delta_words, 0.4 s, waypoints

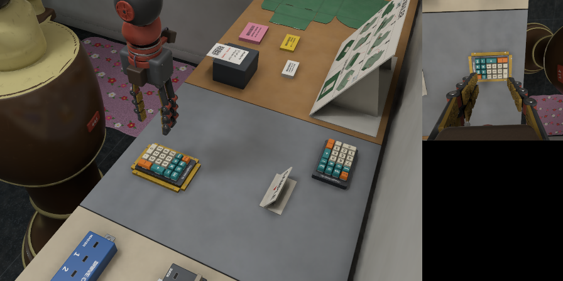R -124 593 609, -1 100 0, -90 -1 43, 58. Base. Camera 779, 0 74 67, 100 0 0

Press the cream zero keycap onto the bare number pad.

R right 2 up 5 near 4 tipaway 0 open 22 B500500500
